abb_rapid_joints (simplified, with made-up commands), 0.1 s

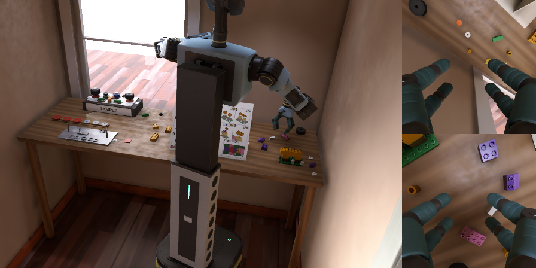R joints 32 37 -47 82 56 -94 -51, 438 -241 901, -21 4 -98, 16 99 0, 45, tips 19 -31 131, 19 30 131, -19 31 130, -19 -30 131. L joints 65 49 -62 110 77 -104 18, 449 200 1123, 0 0 -100, -79 61 0, 47, tips 19 31 131, 19 -32 131, -19 -31 131, -19 31 131. Torso joints 864. Base. Camera -1383 -671 1904, 77 39 -50, 48 -88 5
T_ROB_R: MoveAbsJ [32.4,36.6,-47.1,82.0,55.7,-93.5,-50.6], v10, fine, tool0;
T_ROB_R: g_MoveTo 44.8;
T_ROB_R: Set_thumb [18.5,-30.6,131.5];
T_ROB_R: Set_index [18.6,30.4,130.6];
T_ROB_R: Set_middle [-18.6,30.7,130.5];
T_ROB_R: Set_ring [-18.6,-30.4,130.7];
T_ROB_L: MoveAbsJ [64.7,49.4,-61.7,110.4,77.3,-103.5,17.7], v10, fine, tool0;
T_ROB_L: g_MoveTo 46.8;
T_ROB_L: Set_thumb [18.8,31.5,131.3];
T_ROB_L: Set_index [18.6,-31.5,131.1];
T_ROB_L: Set_middle [-18.6,-31.2,131.4];
T_ROB_L: Set_ring [-18.6,31.2,131.3];
Set_torso [864.2];
Set_base [0.0,0.0,0.0];

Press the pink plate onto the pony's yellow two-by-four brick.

T_ROB_R: MoveAbsJ [35.1,36.2,-51.7,80.8,51.0,-86.6,-67.9], v200, fine, tool0;
T_ROB_R: g_MoveTo 45.1;
T_ROB_R: Set_thumb [18.5,-30.8,131.8];
T_ROB_R: Set_index [18.6,30.7,130.6];
T_ROB_R: Set_middle [-18.6,31.0,130.5];
T_ROB_R: Set_ring [-18.6,-30.7,130.8];
T_ROB_L: MoveAbsJ [64.7,49.3,-61.7,110.3,77.3,-103.5,17.6], v10, fine, tool0;
T_ROB_L: g_MoveTo 47.3;
T_ROB_L: Set_thumb [18.7,30.6,131.4];
T_ROB_L: Set_index [18.6,-32.2,131.1];
T_ROB_L: Set_middle [-18.6,-31.4,131.5];
T_ROB_L: Set_ring [-18.6,31.0,131.3];
